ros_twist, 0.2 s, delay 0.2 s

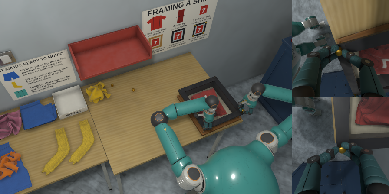R 374 -326 104, 4 1 -100, 100 3 4, 6, tips 0 -11 144, 12 10 145, -12 15 147. L 379 -52 103, -5 -2 -100, 94 -34 -4, 6, tips 0 11 144, 12 -12 145, -12 -13 146. Base. Camera -207 613 1491, 54 -24 -81, -40 -92 1

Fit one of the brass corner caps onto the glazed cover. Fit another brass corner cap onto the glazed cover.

right_twist: {linear: {x: 0.000, y: 0.000, z: -0.010}, angular: {x: 0.00, y: 0.00, z: 0.00}}
right_gripper: {position: 0.000}
right_thumb: {thumb_x: 0.000, thumb_y: 0.000, thumb_z: 0.000}
right_index: {index_x: 0.000, index_y: 0.000, index_z: 0.000}
right_middle: {middle_x: 0.000, middle_y: 0.000, middle_z: 0.000}
left_twist: {linear: {x: 0.000, y: 0.000, z: 0.000}, angular: {x: 0.00, y: 0.00, z: 0.00}}
left_gripper: {position: 0.000}
left_thumb: {thumb_x: 0.000, thumb_y: 0.000, thumb_z: 0.000}
left_index: {index_x: 0.000, index_y: 0.000, index_z: 0.000}
left_middle: {middle_x: 0.000, middle_y: 0.000, middle_z: 0.000}
cmd_vel: {linear: {x: 0.000, y: 0.000}, angular: {z: 0.00}}
